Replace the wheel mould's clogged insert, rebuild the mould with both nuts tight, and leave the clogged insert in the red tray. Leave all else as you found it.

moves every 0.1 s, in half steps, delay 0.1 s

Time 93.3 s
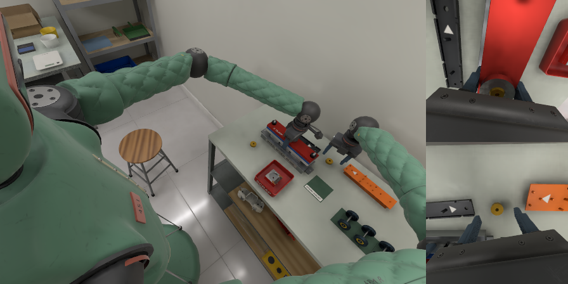C554 R646686366500600500574500433072e605591251 L597685384500600500419500442058e481610433

hold
hold
hold
hold
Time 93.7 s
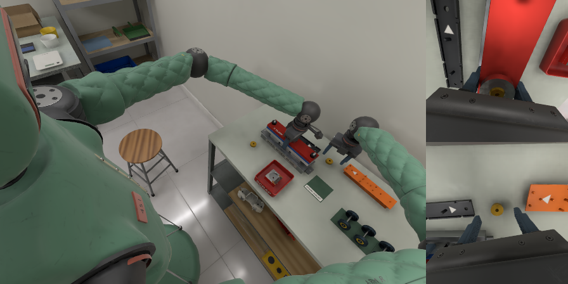C554 R645686366500600500574500433072e605590251 L597685384500600500419500442058e481610433

L496484499
hold
hold
hold
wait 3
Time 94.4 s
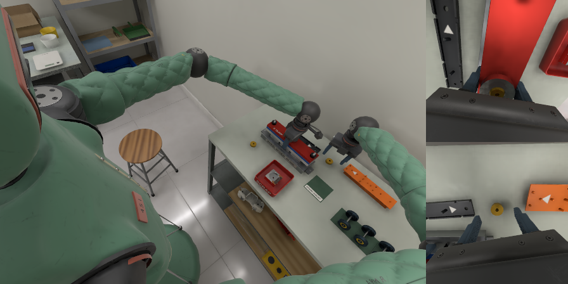C554 R646686366500600500574500433072e605590251 L597685384500600500419500442058e480610434

hold
L496496499500500500518
L496498499
hold
L496500501
L498490501
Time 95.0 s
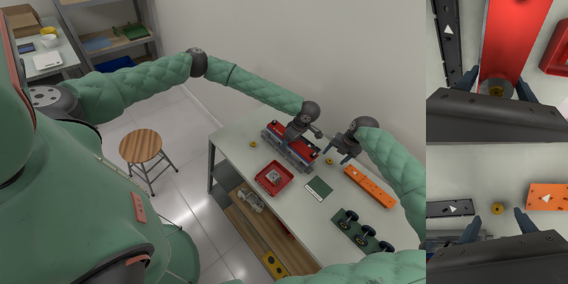C554 R645686366500600500574500433072e605591251 L596685384500600500419500442076e481610433

L498474501
L498454501
L496438499
L496430499
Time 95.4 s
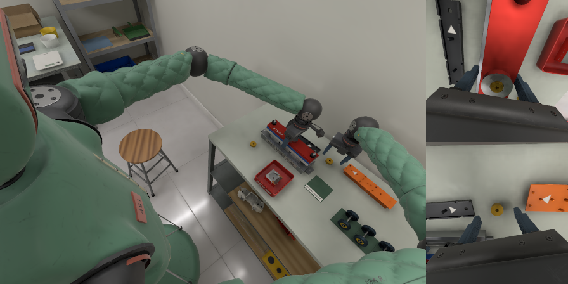C554 R646686366500600500574500433072e605591251 L596677384500600500419500442076e480607434

L494432500500496500500e508470500
L484444503500480500500e499476504
L471456507500460500500
L452474508500434500500
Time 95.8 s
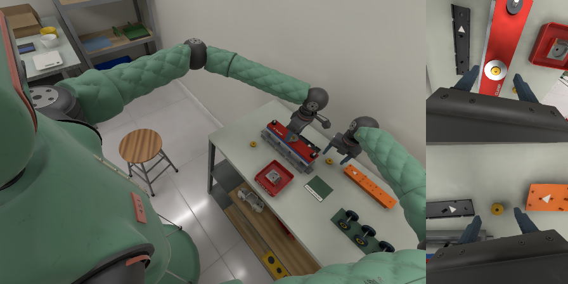C554 R646686366500600500574500433072e605591251 L595666384500600500425500434076e478601437

L436490509500414500500
L420498512500404500500e447518531
L408500515500402500500e437518534
L402514515500402500500e431524534
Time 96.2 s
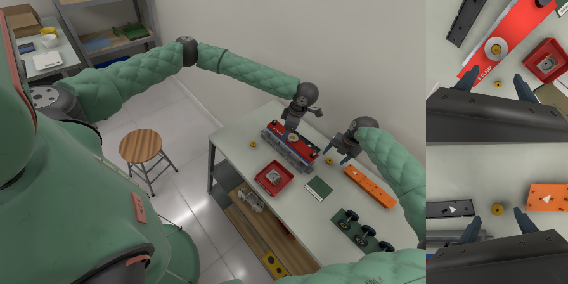C554 R645686366500600500574500433072e605591251 L581665386500600501477501403076e465603445

L404534515498404501500e428536530
L416558513498404501500e436548522
L428572511500406500500e445556512
L445574506500422500500e461556503
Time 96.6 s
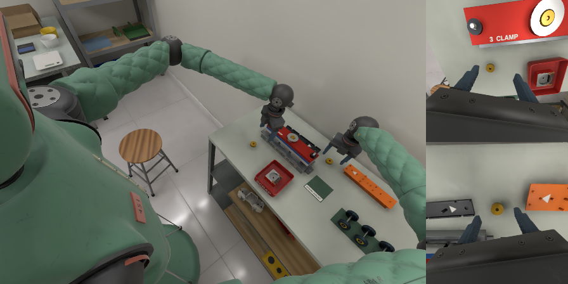C554 R645686366500600500574500433072e605591251 L562674389500600500545500411076e450611450

L461564503500444500500e475546499
L478546503500468500500e491530497
L494524500
L499510498
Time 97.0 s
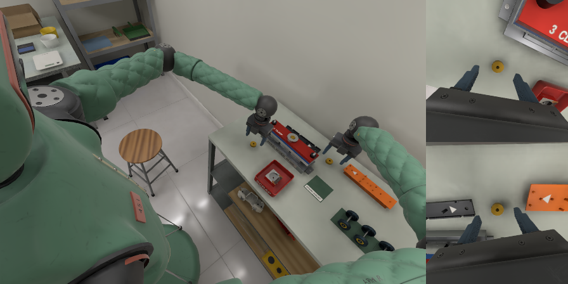C554 R645686366500600500574500433072e605591251 L556686391500600500573500432076e445617451

hold
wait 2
L498496499
hold
L501496496
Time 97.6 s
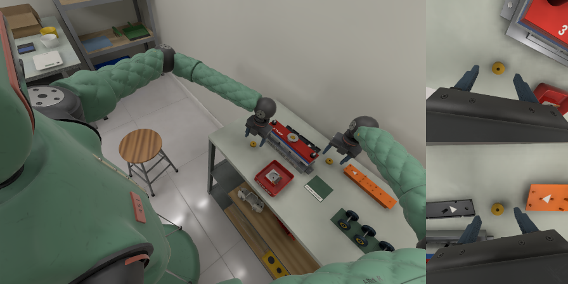C554 R645686366500600500574500433072e605591251 L556687390500600500573500432076e445617451

hold
hold
hold
R499510498500500500474 L499510498500500500470
R500524500 L501524496
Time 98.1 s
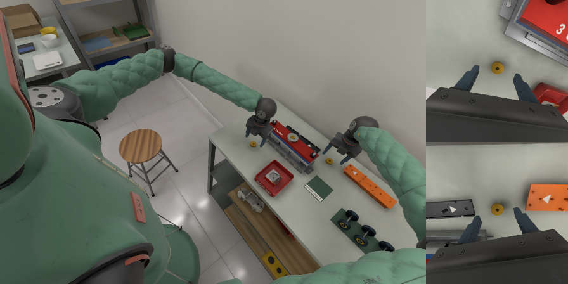C554 R645686366500600500574500433072e605591252 L556687390500600500573500432076e446617450

R500534500 L501532496
R500532500 L501530498
R499524498 L500526500
R498514499 L498518499
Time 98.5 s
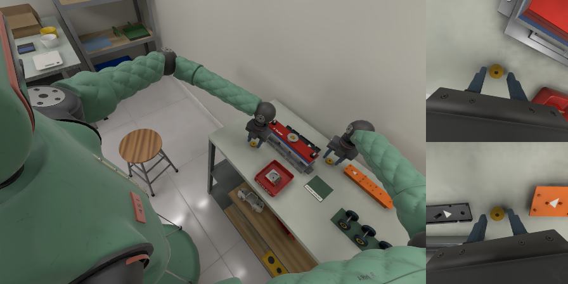C554 R646693367500600500574500433046e605595253 L557694389500600500573500431046e446621449

R497506497
L498500499
hold
hold
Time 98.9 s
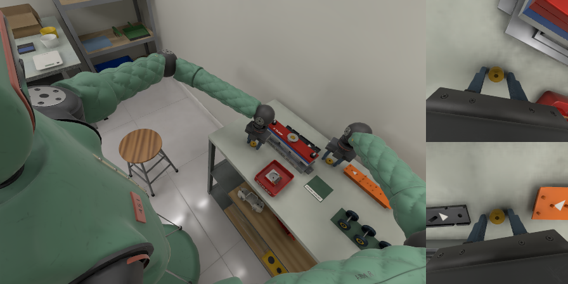C554 R646695366500600500574500433046e605596253 L556696390500600500573500432046e446622449

hold
hold
R499498498
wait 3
R498496499500500500472 L498496499500500500472
hold
hold
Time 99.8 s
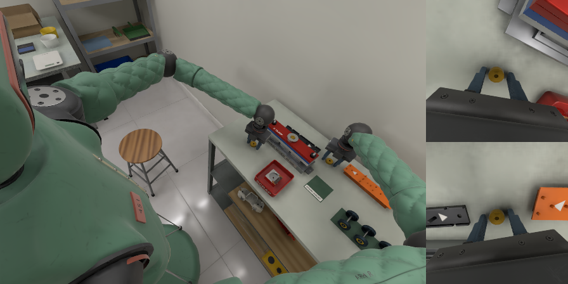C554 R646695366500600500574500433036e605596253 L556696389500600500573500431042e446622449

hold
hold
R499494498 L500494500
R499480498 L500480500
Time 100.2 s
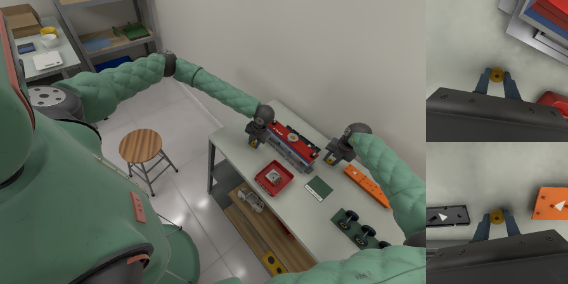C554 R646695366500600500574500433031e605596253 L556696390500600500573500431029e446622449

R496460499 L500462500500496500500
R484434496500496500500 L508434506500480500500e515480500
R469414493500492500500 L519414513500458500500e519472500
R451402490500486500500 L532406524500432500500e528474496
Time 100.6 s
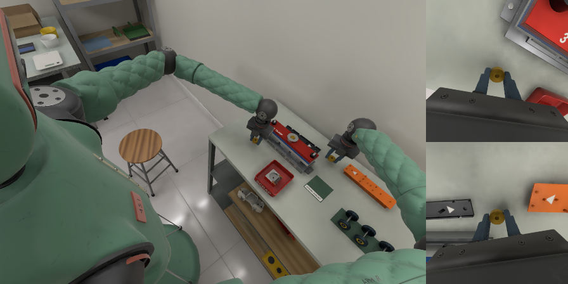C554 R643684366500600500576500435031e606589249 L559684391500600500582500443029e447617450

R435404486500482500500 L545406532500412500500e535478491
R416404484500480500500 L559406543500402500500e543474489
R406410480500480500500 L568410550500400500500e552474484
R411434483501480502500 L562434546500400500500e549488481
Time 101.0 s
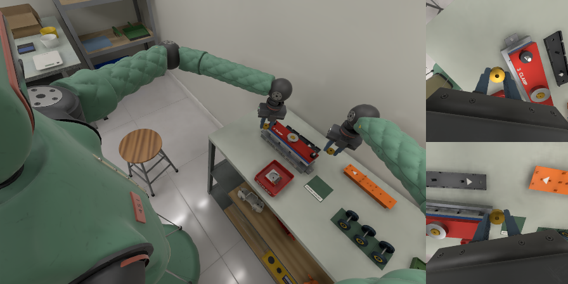C554 R625663362501600501585499448031e607578240 L572663401499600499599501516029e453610449

R424460485499480502500 L554462540502402499500e542498481
R440494489498482501500 L538496528502420499500
R458514492500488500500 L527514521502442499500
R478518496500494500500 L513518509499470498500
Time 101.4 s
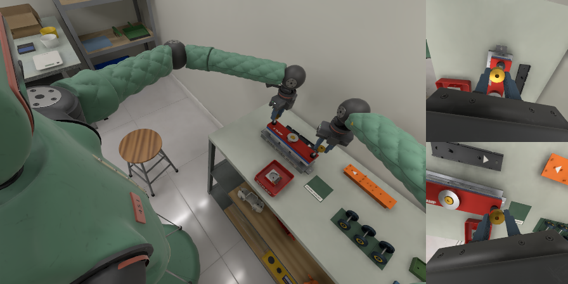C554 R615662360501600500590500457031e607576237 L579662407499600500579501561029e459611446

R491512499 L503512503
R496504499 L498504501502498499500
hold
L497496497
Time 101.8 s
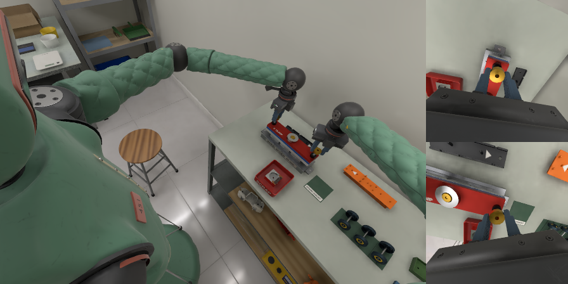C554 R614664360501600500591500458031e607577237 L580664407500600500576500565029e459612446

hold
hold
hold
L498498501
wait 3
